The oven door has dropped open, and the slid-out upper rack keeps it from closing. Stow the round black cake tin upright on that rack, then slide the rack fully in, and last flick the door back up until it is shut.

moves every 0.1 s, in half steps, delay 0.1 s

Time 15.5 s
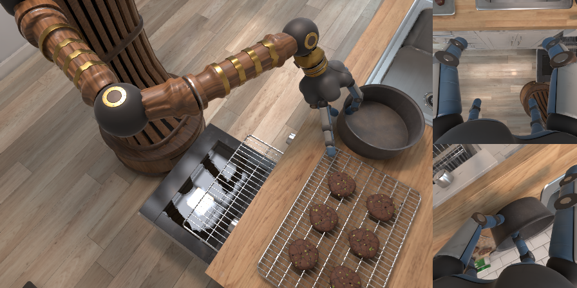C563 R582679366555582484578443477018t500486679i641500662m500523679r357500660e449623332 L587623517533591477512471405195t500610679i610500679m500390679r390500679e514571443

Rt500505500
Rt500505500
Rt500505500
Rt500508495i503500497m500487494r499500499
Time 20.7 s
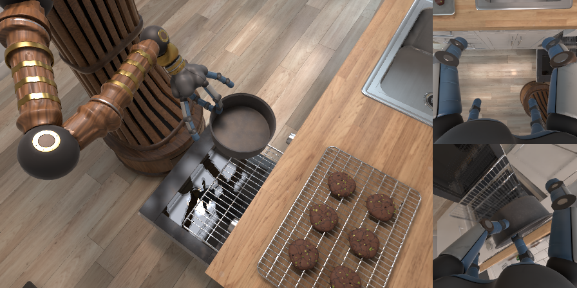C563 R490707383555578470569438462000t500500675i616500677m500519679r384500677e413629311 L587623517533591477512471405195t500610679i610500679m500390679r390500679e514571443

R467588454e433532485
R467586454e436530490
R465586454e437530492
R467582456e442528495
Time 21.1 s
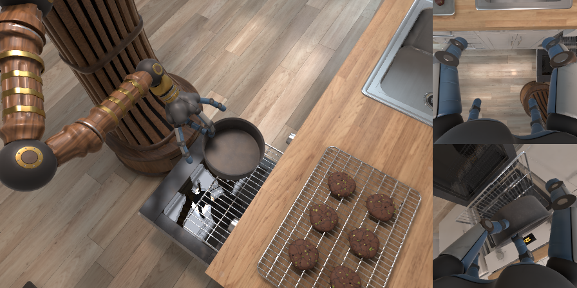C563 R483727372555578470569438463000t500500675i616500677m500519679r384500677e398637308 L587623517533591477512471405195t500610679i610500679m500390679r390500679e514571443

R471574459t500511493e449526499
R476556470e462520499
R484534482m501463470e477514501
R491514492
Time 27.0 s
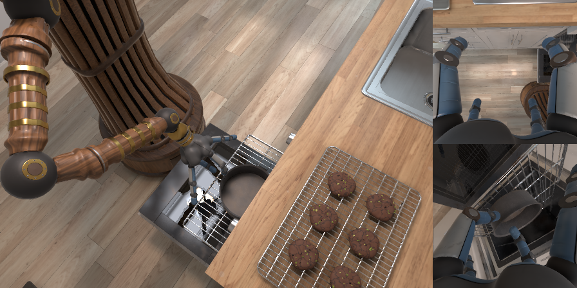C563 R490756353555578469567437461036t500472678i646500658m500528679r354500658e391650308 L587632517534591477512471405195t500610679i610500679m500390679r390500679e514580443

R436562545499508498500e479580521
R463588528e491580526
R485602511e502570527
R498600501e506562527
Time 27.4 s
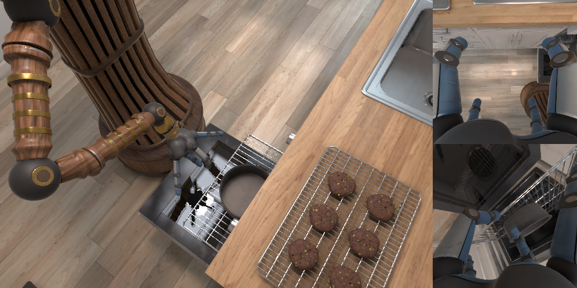C563 R478769362554577466565436459036t500472678i646500658m500528679r354500658e386666311 L586632517534591477512471405195t500610679i610500679m500390679r390500679e514580443

R505588496500500500500e510552524
R519556488e517528516
R537522476e523504506
R554506464e531488499
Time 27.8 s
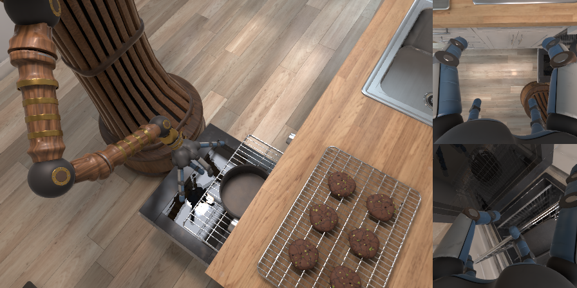C563 R480788360555576465564435459036t500472678i646500658m500528679r354500658e388677316 L587633517533591477512471405195t500610679i610500679m500390679r390500679e514580443

R567500454e539482498
R581498444e548478500
R586498440m500503501e552478501
R590496439m500503502e556480504
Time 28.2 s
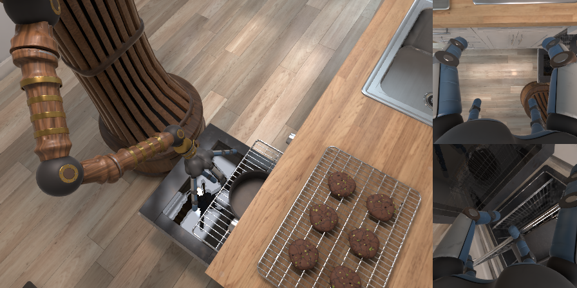C563 R494789350554576465564435459034t500472678i646500658m500526678r354500658e396673316 L587633517534591477512471405195t500610679i610500679m500390679r390500679e514580443

R590496441500500500500m499504502e557480508
R588496439e560482511
R588496439e560484513
R585496442m500504501e562486517
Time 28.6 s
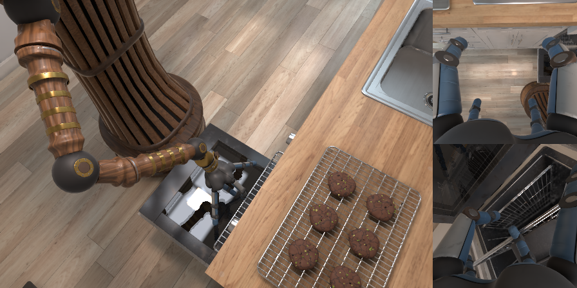C563 R514789337554576465564436459035t500472678i646500658m500527679r354500658e408669318 L587633517534591477512471405195t500610679i610500679m500390679r390500679e514580443

R578496447e558488520
R562496458
R545496469e524510516
R531496478e508522512
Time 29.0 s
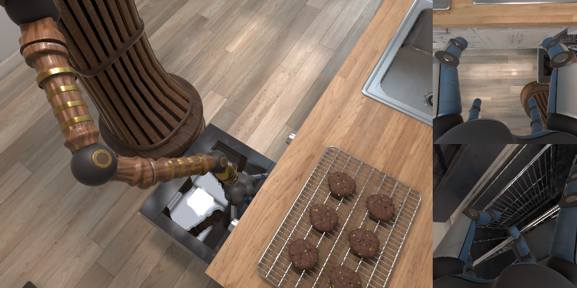C563 R532789325554577465564436459037t500472678i646500658m500529679r354500658e419667321 L587633517534591477512471405195t500610679i610500679m500390679r390500679e514580443

R524498484e510516512
R512498492m500501501e509508508
R505500494m501506503
Rm501508504
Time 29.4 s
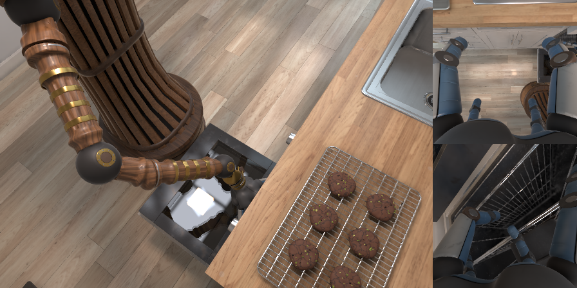C563 R537788322555576465564435459031t500472678i646500658m500523677r354500658e420669323 L586632517534591477512471405195t500610679i610500679m500390679r390500679e514580443

Rm501510504
R500502500m500511504
R487502506m500512505
R470500518m500513505
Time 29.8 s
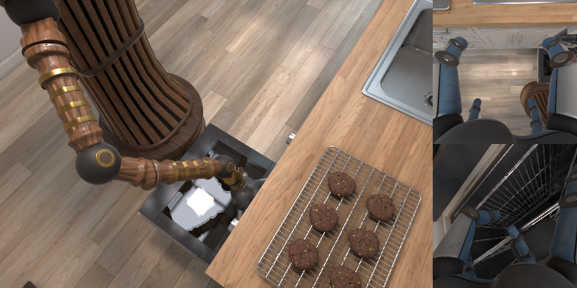C563 R537788322555576465564435459032t500472678i646500658m500524677r354500658e419670322 L587633517533591477512471405195t500610679i610500679m500390679r390500679e514580443

R439500533e464504486
R414500547m500498499e446508481
R400502548m500494497e431514481
R393508541500498500500e421516482
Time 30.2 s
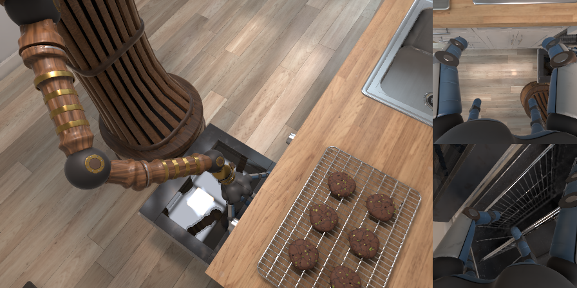C563 R525789328554576465564435459043t500472678i646500658m500535682r354500658e411671319 L587633517533591477512471405195t500610679i610500679m500390679r390500679e514580443

R385514529499488498500e408508480
R379520516501478497500e395498478
R377524502501472497500m500499500e385490479
R375528495501470496500e379492487
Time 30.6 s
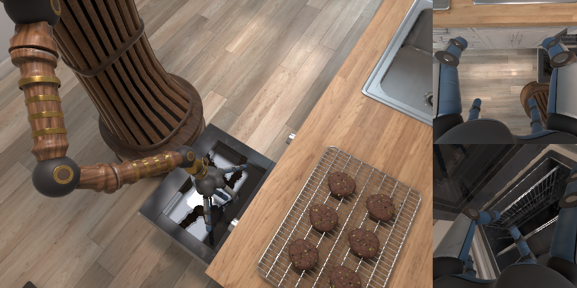C563 R500791334558576470567435465037t500472679i646500658m500529679r354500658e390672315 L587633517533591477512471405195t500610679i610500679m500390679r390500679e514580443

R376528490501470496500
R377528488501470497500
R386526489499474498500
R395524491499476498500e374516533
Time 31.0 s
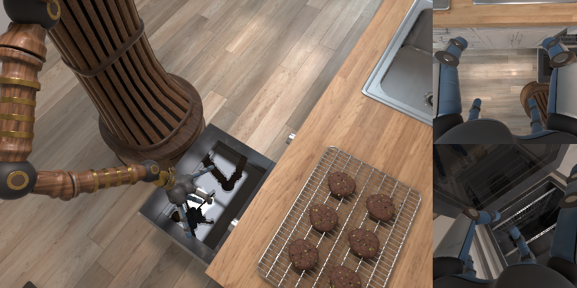C563 R474797333565574484571433480037t500472678i646500658m500528679r354500658e362670314 L586632517533591477512471405195t500610679i610500679m500390679r390500679e514580443

R397524492501476497500e367524550
R394524489501474496500e372524559
R389524486501474496500e383520563
R383526486501472496500
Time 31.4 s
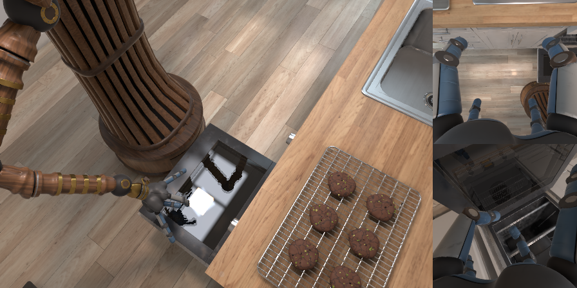C563 R451803331569573496572431494036t500472678i646500658m500528679r354500658e333674323 L586632517533591477512471405195t500610679i610500679m500390679r390500679e514580443

R381526487501472496500
R379528487501472497500
R379528487501470497500
R381528487499470498500
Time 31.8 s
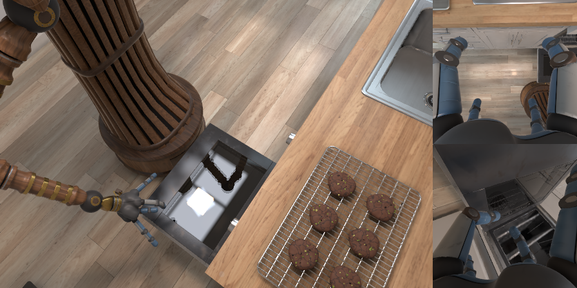C563 R424809328570571511570429509036t500472678i646500658m500528679r354500658e311679340 L586632517534591477512471405195t500610679i610500679m500390679r390500679e514580443

R383528486499472498500
R388526484501474496500
R404522488501476497500
R433514493500484500500
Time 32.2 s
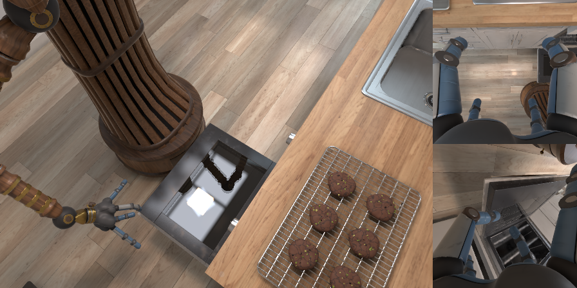C563 R398815326568568526564427524036t500472678i646500658m500528679r354500658e304683350 L586632517533591477512471405195t500610679i610500679m500390679r390500679e514581443

R463506495500490500500
R484502496
R497500499
hold
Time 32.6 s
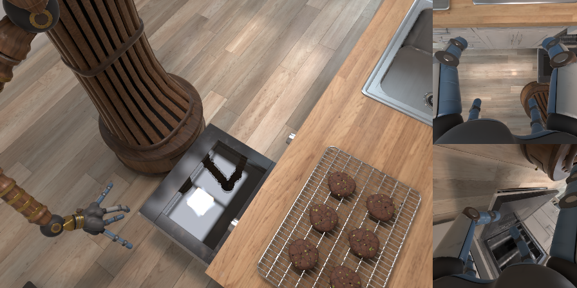C563 R388818325566568532561426529036t500472678i646500658m500528679r354500658e304685350 L586632517534591477512471405195t500610679i610500679m500390679r390500679e514581443

hold
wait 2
Rt500507500i490500508m500500502r510500508
Rt500524498i461502525m500499505r542501526
Rt500544489i427504533m499502509r575503533
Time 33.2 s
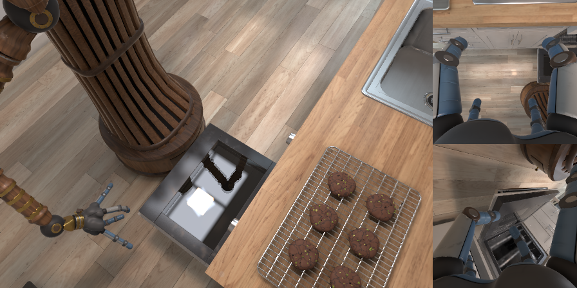C563 R388818325566568532561427529036t500473679i645500659m500528679r356500659e305685350 L586632517534591477512471405195t500610679i610500679m500390679r390500679e514581443

Rt500547483i402505524m499509509r598503524
Ri424504512m499503505r574503511
Ri455502501m500498501
Rt500508493i484500498
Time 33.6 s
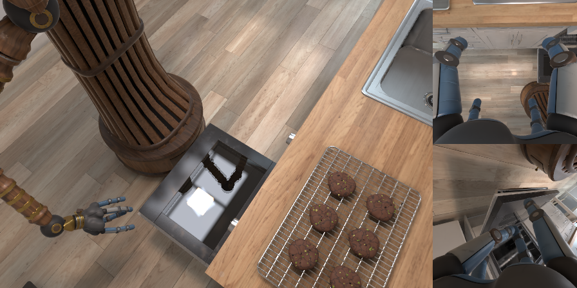C563 R388818325566568532561427529000t500524664i548505692m499535690r453503692e305685350 L586632517534591477512471405195t500610679i610500679m500390679r390500679e514581443

Rt500501499i487499496m500495497r513499496
Rt500494505i486498485m500487485r517498485
Rt500486510i488496464m501495464r509497463
Rt500481513i501496452m501502449r497497450
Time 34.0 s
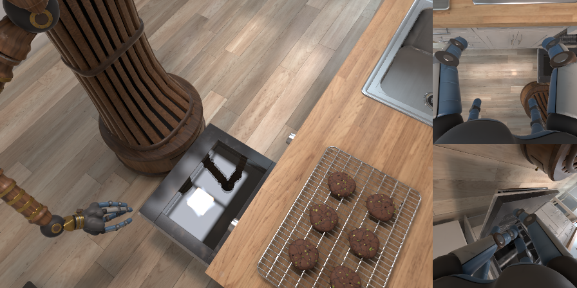C563 R388818325566568532561427529000t500525663i530504687m499529686r470503687e305685350 L586632517534591477512471405195t500610679i610500679m500390679r390500679e514581443

Rt500473517i510497460m501503456r492498456
Rt500474517m500496468r489499476
Rt500490505m500504488r495500492
Rt500497501i504500496r495500498
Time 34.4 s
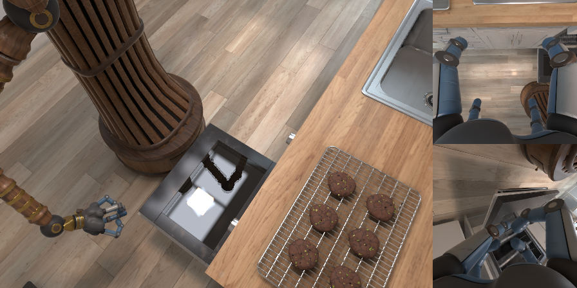C563 R388818325566568532561427529010t500502678i531500637m500532637r470500634e305685350 L586632517534591477512471405195t500610679i610500679m500390679r390500679e514581443

Rt500499501i502500496m500502496
R501512502
R503528503m500500499
R506550505
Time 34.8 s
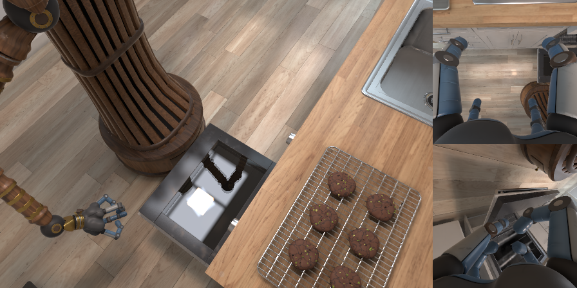C563 R388820325566568532561427529016t500499679i534500632m500535632r466500632e307687350 L586632517534591477512471405195t500610679i610500679m500390679r390500679e514581443

R504570505
R507582508
R506584506
R511578507
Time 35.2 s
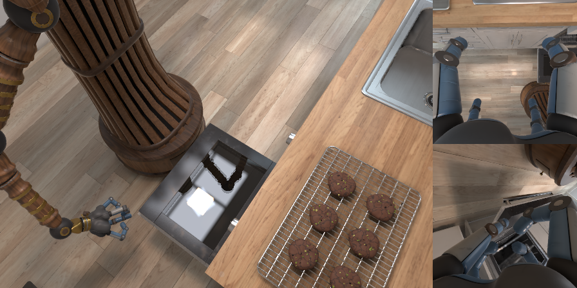C563 R389834326566567533561426529016t500500679i534500632m500535632r466500632e316698353 L586632517534591477512471405195t500610679i610500679m500390679r390500679e514581443

R518570511
R531546520
R545516524
R544490520
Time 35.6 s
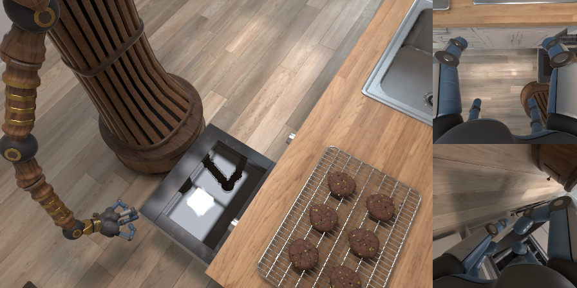C563 R393848329566567533561426529016t500500679i534500632m500535632r466500632e331711356 L587633517534591477512472405195t500610679i610500679m500390679r390500679e514581443

R538476520498504501500
R525458513498506501500m501502505
R515438508499508498500
R511416503501510496500t500509496e429446499
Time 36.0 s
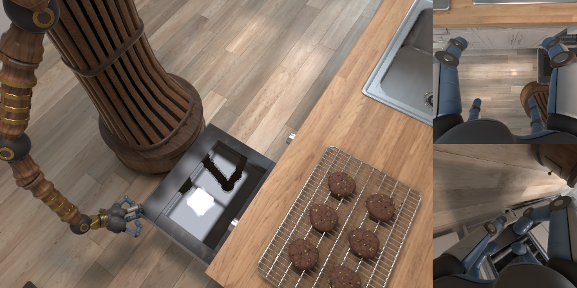C563 R400845331567568530562427528026t500488684i534500632m500534631r466500632e324707355 L586632516534591477512472405195t500610679i610500679m500390679r390500679e514581443

R513402500501512496500t500514494e428438497
R520390496503514495500t500517492e432426490
R527378494503516495500t500519491e438414475
R536366489502518493500t500522490e448404466
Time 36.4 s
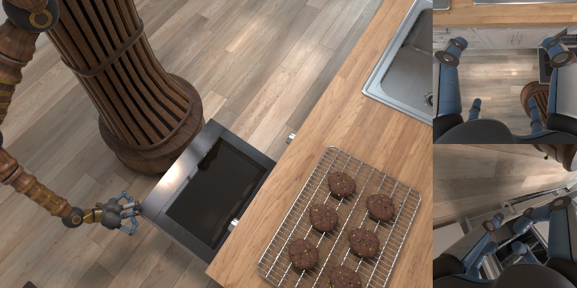C563 R402826330570567524563426522031t500483686i534500632m500534633r466500632e309693354 L586632517534591477512471405195t500610679i610500679m500390679r390500679e515580443

R545360482501520491500t500524488e458404465
R556360477503520491500t500525487e468414470
R563364474501520491500t500528484e478426475
R570368468501520491500t500524487e487434477
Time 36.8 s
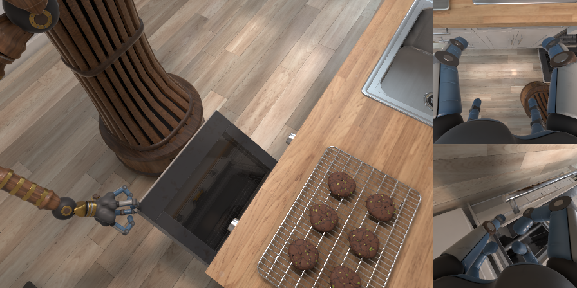C563 R410799325575564514563423512026t500488684i534500632m500534633r466500632e299673347 L586632517534591477512472405195t500610679i610500679m500390679r390500679e514581443

R577374464501518489500t500525485
R584380459501518489500t500525484
R589386456501520489500t500526483
R596392451499520490500
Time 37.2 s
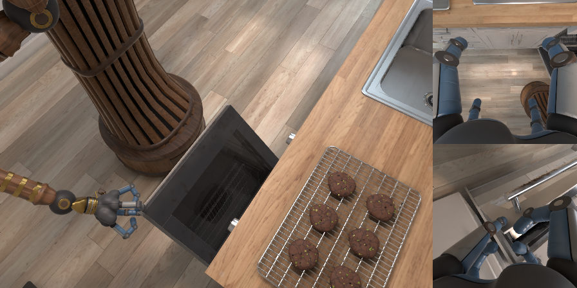C563 R426771314579561501561421500018t500497680i534500632m500534633r466500632e300655338 L586632517534591477512472405195t500610679i610500679m500390679r390500679e515581443

R597398449499520490500t500523484
R600406446499520490500t500521485
R602418443498520492500t500519486
R601428441498520492500t500517487
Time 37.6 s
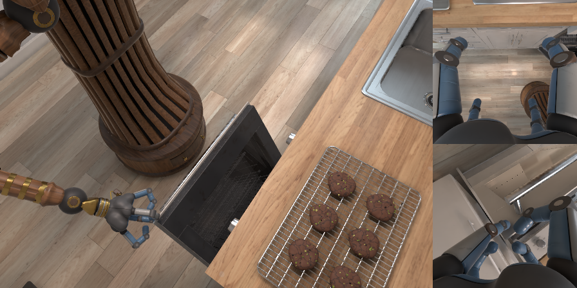C563 R444754303581558490557418492010t500505676i534500632m500534633r466500632e307650330 L587632517534591477512472405195t500610679i610500679m500390679r390500679e515581443

R599436440498520492500
R595446441496518493500t500510492e572500457 L499500504
R593456442496516493500t500507494
R590466445498514494500t500503498
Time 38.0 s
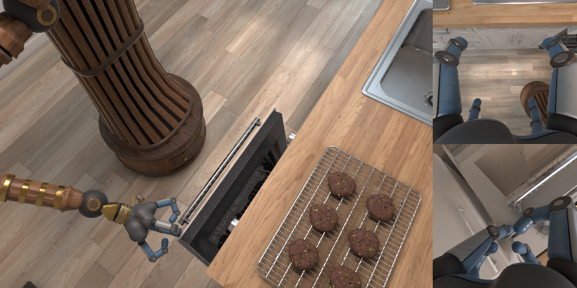C563 R465742289581554478552416485000t500517667i534500632m500534633r466500632e322647319 L586632517534591477512471405195t500610679i610500679m500390679r390500679e514581443

R585474449499510496500t500501500
R565482461497506497500t500498502
R540488475t500495504
R507496489t500485510m500500499
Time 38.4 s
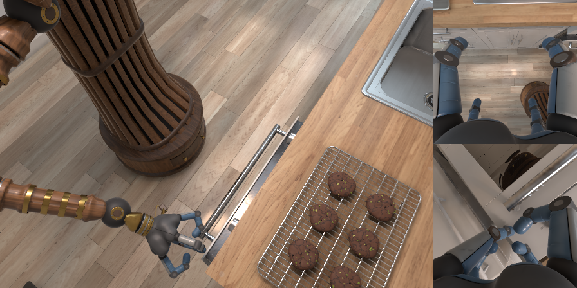C563 R484737278581552472548414483000t500518666i534500632m500534633r466500632e337648313 L587633517534591477512472405195t500610679i610500679m500390679r390500679e514580443

R480500502501498502500t500484511 L497498503
R449512512503496510500t500487508
R426520517502492514500t500494504
R410526520503490518500
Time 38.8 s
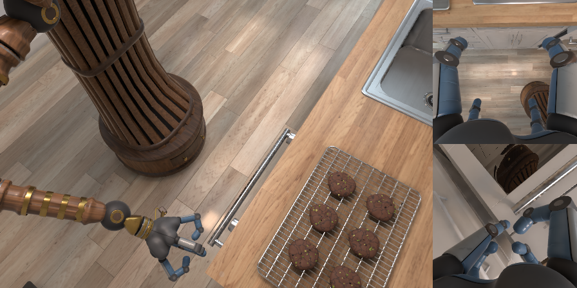C563 R480738277580554473551416482012t500502677i534500632m500534632r466500632e336644312 L586632517534591477512471405195t500610679i610500679m500390679r390500679e514580443

R402530520506490519500
R403528519506490519500
R412526519505490517500
R431520515504492513500
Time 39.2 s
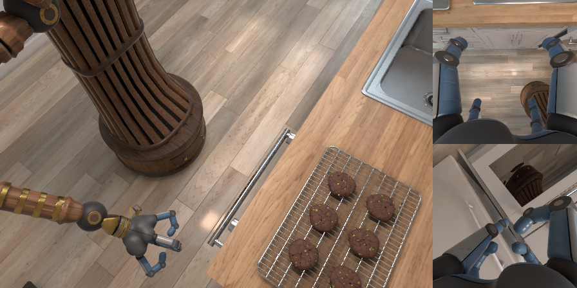C563 R459745281574565480563424484015t500500679i534500632m500534632r466500632e329632314 L586632517534591477512471405195t500610679i610500679m500390679r390500679e514580443

R455514510503494510500
R477506507
R493500504503498503500
hold
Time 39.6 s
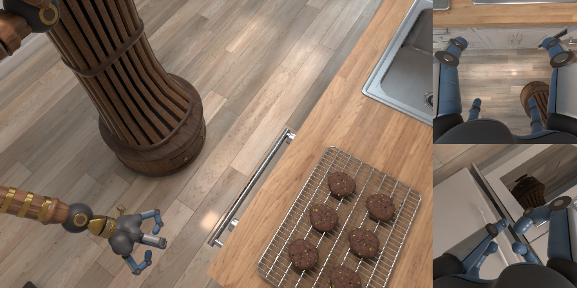C563 R448749283570570484568428485015t500500679i534500632m500534632r466500632e327626315 L586632517534591477512471405195t500610679i610500679m500390679r390500679e514580443

hold
Rm500500501
Rt500489505i503500509m500503510r498500509
Rt500461511i519500532m500519533r482500532
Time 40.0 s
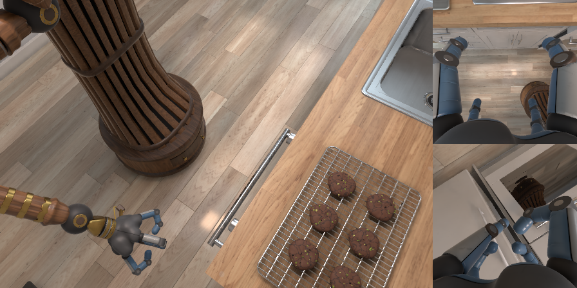C563 R448749283569571486569429485015t500500679i534500632m500534632r466500632e328625314 L586632517534591477512471405195t500610679i610500679m500390679r390500679e514580443

Rt500422509i550500546m500550546r450500546
Rt500409498i563500537m500563537r437500537
Rt500427489i557500516m500557516r443500516
Rm500532501r468500501
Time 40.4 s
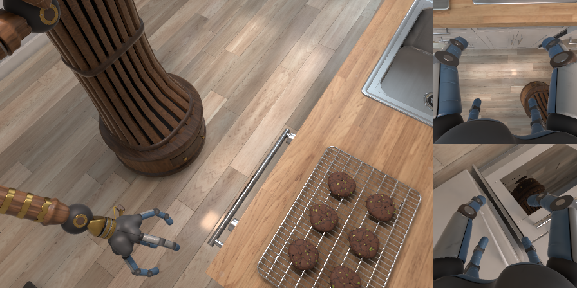C563 R448749283569571486569429485152t500415688i587500680m500587681r413500680e328625314 L586632517534591477512471405195t500610679i610500679m500390679r390500679e514580443

Ri515500498m500514498r486500498
Rt500495498r494500499
hold
Rr499500500
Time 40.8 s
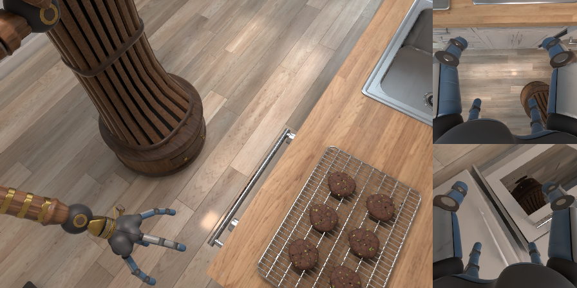C563 R448749283569571486569429485196t500390679i609501679m500609679r391500679e328625314 L586632517534591477512471405195t500610679i610500679m500390679r390500679e514580443

hold
Rt500501500
hold
Rt500501500
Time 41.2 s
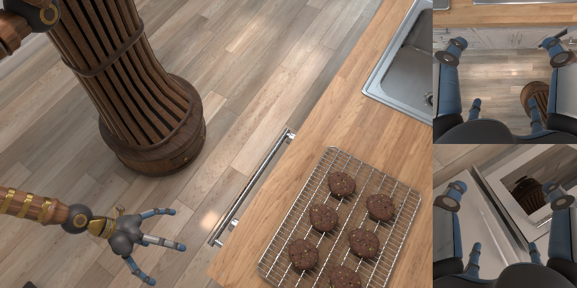C563 R448749283569571486569429485196t500390679i610501679m500609679r390500679e328625314 L586632517534591477512471405195t500610679i610500679m500390679r390500679e514580443

hold
hold
hold
hold
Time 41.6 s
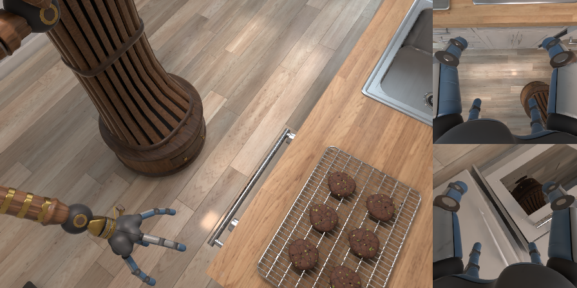C563 R448749283569571486569429485196t500390679i610501679m500609679r390500679e328625314 L586632517534591477512471405195t500610679i610500679m500390679r390500679e514580443

done
